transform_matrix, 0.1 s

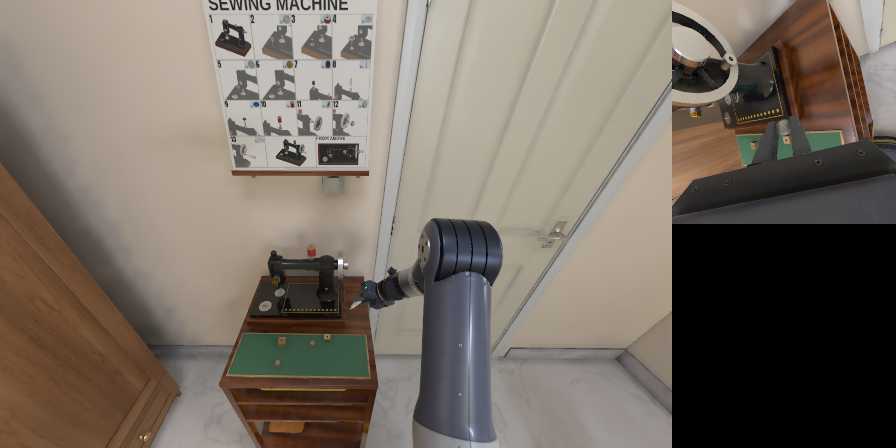R 570 68 149, 36 53 -77, 5 -83 -56, 19. Base. Head 0 32. Camera 31 153 810, 85 0 -53, 0 -100 0
matrix: 0.933 0.047 0.357 0.570 -0.163 -0.829 0.535 0.068 0.322 -0.557 -0.766 0.149; gripper: 0.019
base: 0.000 0.000 0.000
head: 0.001 0.558

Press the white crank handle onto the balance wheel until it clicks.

matrix: 0.922 0.007 0.388 0.595 -0.277 -0.691 0.668 0.055 0.272 -0.723 -0.635 0.153; gripper: 0.010
